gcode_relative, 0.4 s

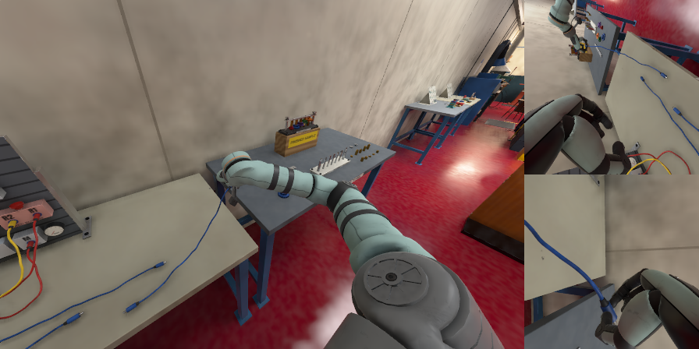R 555 -287 247, 24 -52 -82, 91 41 0, 3, tips 15 27 91, 15 49 92, 6 37 55. L 446 324 314, 55 16 -82, -26 97 2, 13, tips 15 -22 91, 14 -57 92, 6 -37 62. Base. Head -38 31. Camera 104 -54 641, 64 -52 -57, -61 -79 5

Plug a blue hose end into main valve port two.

T1 G91 G1 X0.4 Y0.0 Z0.4 A0.0 B0.0 C0.0 S0.0
T2 G91 G1 X8.5 Y-50.2 Z-49.5 A-0.1 B0.2 C20.1 S12.3
